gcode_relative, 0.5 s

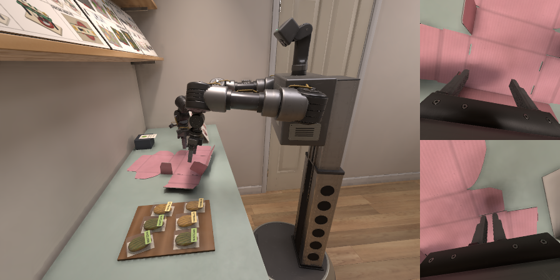R 663 -142 50, 0 1 -100, 2 -100 -1, 13. L 561 49 81, 21 1 -98, 2 -100 0, 90. Base. Camera 278 968 552, 18 -91 -37, -98 -17 -5

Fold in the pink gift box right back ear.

T1 G91 G1 X21.4 Y-49.8 Z-20.7 A-0.2 B0.1 C0.1 S0.0
T2 G91 G1 X-3.2 Y-2.1 Z-42.1 A0.2 B-0.1 C0.1 S89.8
